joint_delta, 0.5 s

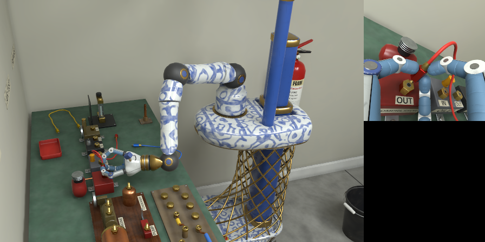R joints -25 70 25 90 44 -87 52, 655 284 917, 97 -21 -9, -20 -97 12, 14, tips 0 -17 132, 12 7 131, -12 7 131. Torso joints 558. Base. Camera 641 1475 1750, -21 -85 -48, -97 22 2

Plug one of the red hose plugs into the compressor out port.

R497515496490495500505486t500507495i500497499m501495498
